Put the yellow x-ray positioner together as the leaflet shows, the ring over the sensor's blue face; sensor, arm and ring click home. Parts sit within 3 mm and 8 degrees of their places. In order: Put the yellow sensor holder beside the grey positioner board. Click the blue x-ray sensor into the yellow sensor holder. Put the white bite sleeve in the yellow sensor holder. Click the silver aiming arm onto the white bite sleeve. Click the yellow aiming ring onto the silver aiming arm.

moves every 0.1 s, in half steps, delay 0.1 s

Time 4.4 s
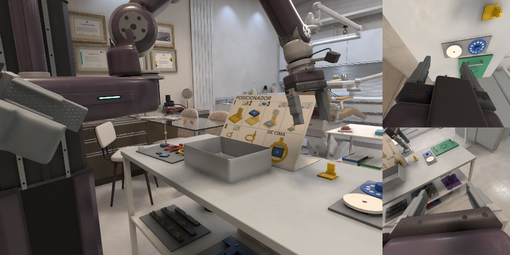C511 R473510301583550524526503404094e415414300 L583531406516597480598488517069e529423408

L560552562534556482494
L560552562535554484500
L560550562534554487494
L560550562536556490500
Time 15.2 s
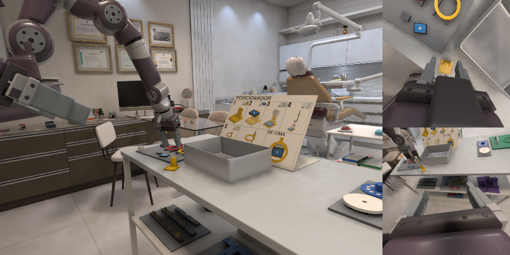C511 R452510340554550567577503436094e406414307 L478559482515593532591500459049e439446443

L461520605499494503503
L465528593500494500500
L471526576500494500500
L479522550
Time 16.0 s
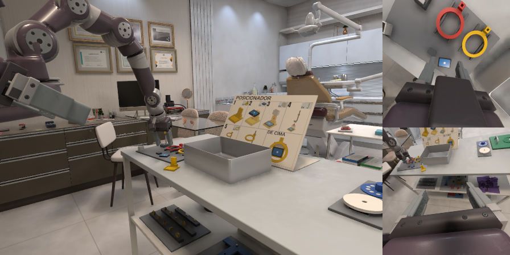C511 R453510341554550567577503436094e406414307 L467567511512594532593500464052e437453465

hold
hold
hold
L499516498502498499500
L498536501
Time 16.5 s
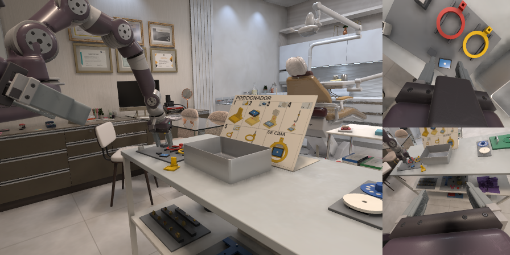C511 R453510341554550567577503436094e406414307 L467568511512594532593500464052e437455465

L498538501
L497532499
L499522498
L498512497
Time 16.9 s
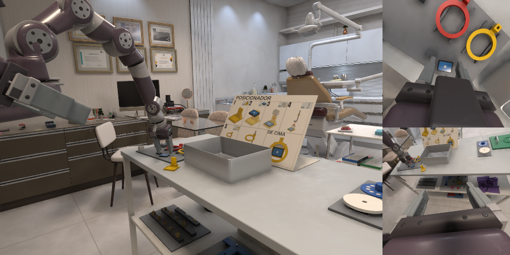C511 R453510341554551567577503436094e406414307 L467575512512594533594500465052e437461465

hold
hold
L500498500
L500498500500500500460
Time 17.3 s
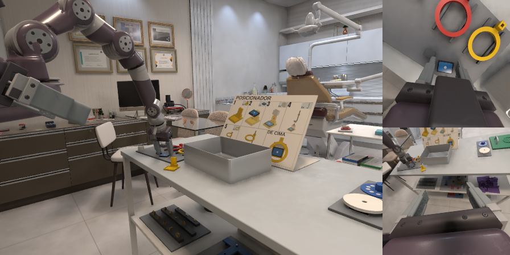C511 R453510341554550567577503436094e406414307 L467577511512594533594500465052e437463465

L497498499500500500460
L496498498500500500490
L499498498500500500490
L499498498500500500490
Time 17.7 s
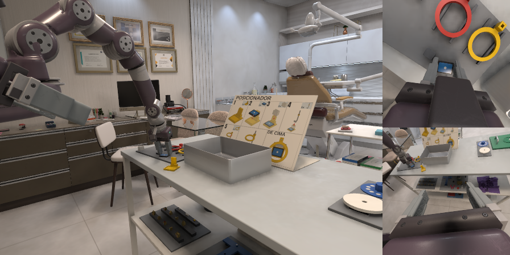C511 R453510341554550567577503436094e406414307 L467577511512594533594500465040e437463465

hold
hold
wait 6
Re498500501 L496480498e502480503
Re497500502 L499458494e502458499
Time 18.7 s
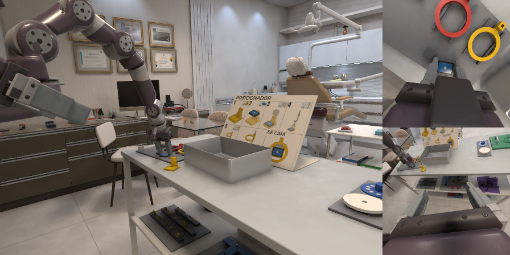C511 R453510341554550567577503436094e406414307 L467577511512594532594500465040e437462465

L504436479
L509430457500502500500
L518446426500504500500
L526474400500506500500
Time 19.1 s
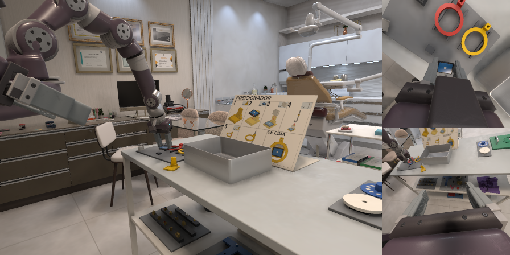C511 R453510341554550567577503436094e406414307 L469566507513594533593500464040e437452461

L529492389498508501500
L529498389498508501500
L526504403
L518508421497504499500
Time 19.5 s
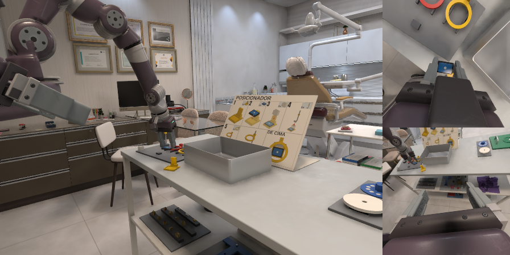C511 R453510341554551567577503436094e406414307 L476562483514594533591501459040e438449442

L512512446497504499500e509508472
L506514471500504500500e508512486
L503512486e507510496
L500508496
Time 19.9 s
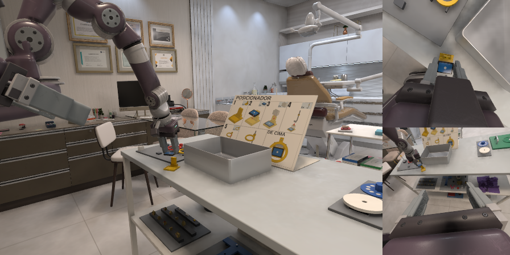C511 R453510341554550567577503436094e405414308 L478565473514594532591501458040e439451438

L499504498
hold
hold
hold
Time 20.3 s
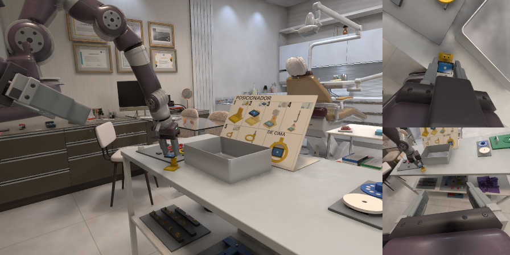C511 R453510341554550567577503436094e405414308 L478566473515594532590501457040e440452438

L500506504497500499500
L502518508
L503536505
L501546502
L499540498
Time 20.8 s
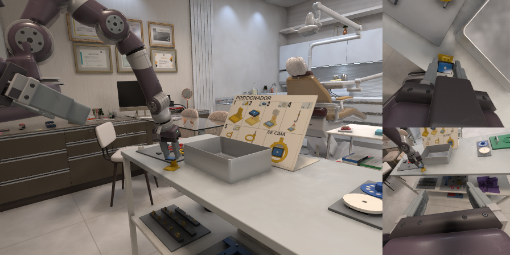C511 R453510341554550567577503436094e405414308 L479572474514594530590500457040e442458440

L497526499
L496514498
L495516496
hold
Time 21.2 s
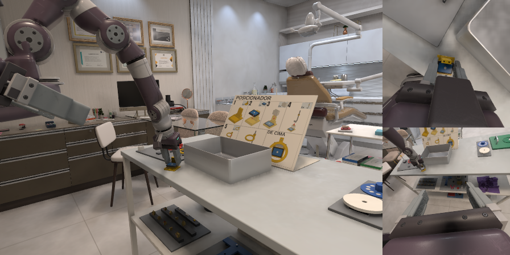C511 R452510340554550567577503436094e405414308 L480576474515594532590500457040e441462439

hold
hold
L495514499
hold
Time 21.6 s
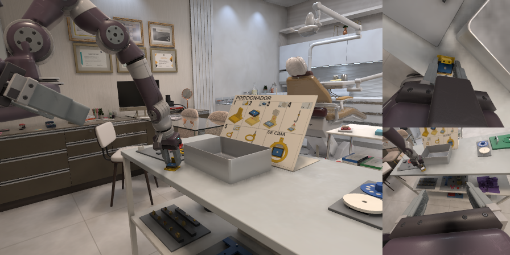C511 R452510340554550567577503436094e405414308 L480576474515594532590500457040e441462439

hold
hold
L495498499
L495478499
L497448499497500502500
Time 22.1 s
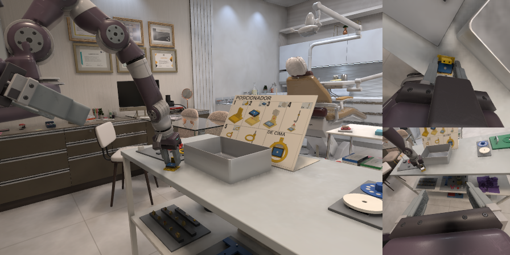C511 R453510341554550567577503436094e405414308 L479576474515594531590500457040e441461439

L496430498495500503500
L495442496487498506500
L494468494480498510500
L497496495485500509500
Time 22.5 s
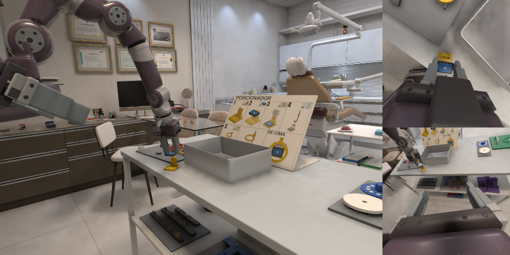C511 R452509340554550567577503436094e405414308 L479564473513596525591499458040e443448442

L499512498491500505500
L499514498
L496506498498500501500
L496500498
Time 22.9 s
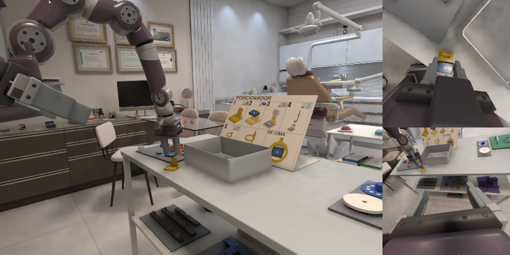C511 R453510341554551567577503436094e405414308 L479566473509598519591500458040e449446447

hold
hold
L500498500
hold
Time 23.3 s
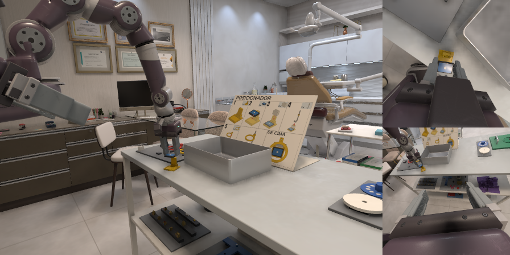C511 R453510341554550567577503436094e405414308 L479566473509598518591500458040e450446447

hold
L497506499502500499500
L497516499502502499500
L497526499
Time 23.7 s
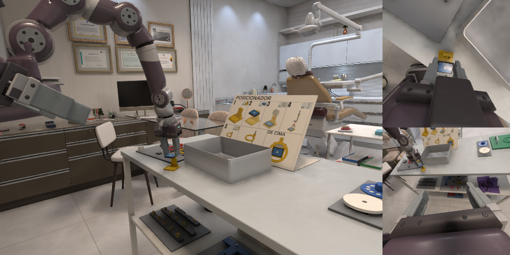C511 R453510341554550567577503436094e405414308 L479568473509598519590500457040e449447447

L499532498
L499530498
L500522500
L497514499
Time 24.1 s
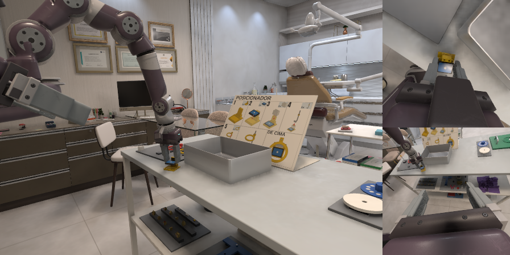C511 R453510341554550567577503436094e405414308 L479575473509598519590500457040e450455447

L497506499
hold
hold
hold
hold
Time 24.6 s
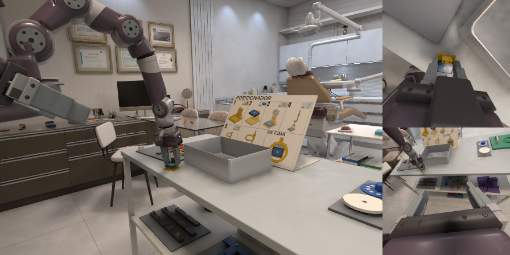C511 R453510341554550567577503436094e405414308 L479576473509598519590500457040e450456447

hold
L499500498
L497504499497500499500
L497504499
L497504499
L499506498
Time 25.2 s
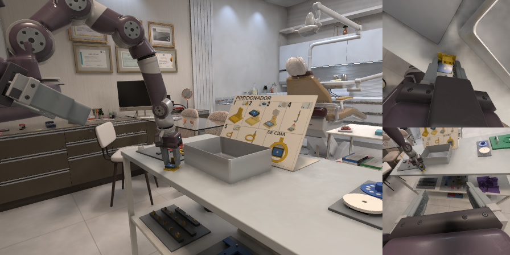C511 R453510341554550567577503436094e405414308 L479578473509598518590499457040e450457448

L499508498
L497508499
L497512499
L497514499
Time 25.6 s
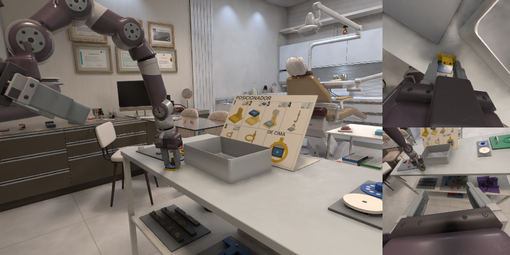C511 R452510340554550567577503436094e405414308 L479578473509598518590499457040e450458448

L497518499
L499520498
L499522498
hold
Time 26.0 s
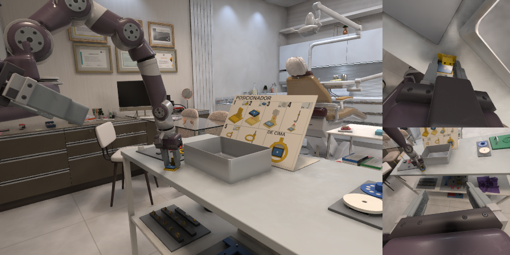C511 R452509340554550567577503436094e405414308 L479579473509598518590500457040e451459448

L497520499
L497512499
L497504499
L497494499
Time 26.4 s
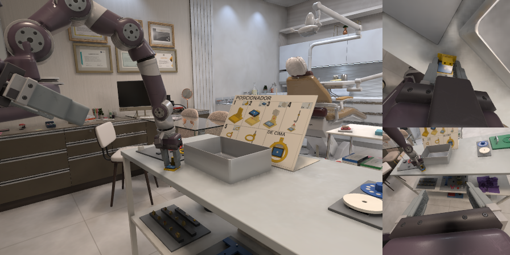C511 R452510340554550567577503436094e405414308 L479579473509598518590500457040e450458448

L497488499
L499488498
hold
hold
